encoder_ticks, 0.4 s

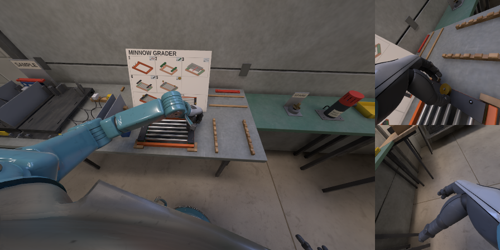R joints -29 74 -54 124 -49 -76 -132, 212 -398 783, 84 22 -49, 0 -91 -42, 96, tips 15 -12 123, 21 106 124, 4 106 125. L joints 48 33 -54 112 30 -77 40, 498 112 896, 0 0 -100, -94 34 0, 50, tips 14 -11 125, 24 -75 126, 6 -76 126. Torso joints 320. Base. Head 18 52. Camera 135 24 1368, 58 19 -79, 32 -95 0
1716,2884,1436,3454,1489,1189,547,96,15,-12,123,21,106,124,4,106,125,2591,2427,1430,3318,2390,1171,2503,50,14,-11,125,24,-75,126,6,-76,126,320,0,0,2048,2258,2641

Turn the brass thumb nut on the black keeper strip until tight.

1716,2885,1436,3453,1489,1190,547,96,15,-12,123,21,106,124,4,106,125,2607,2415,1433,3274,2403,1189,2478,33,15,-19,125,24,-76,126,6,-76,126,320,0,0,2048,2257,2641
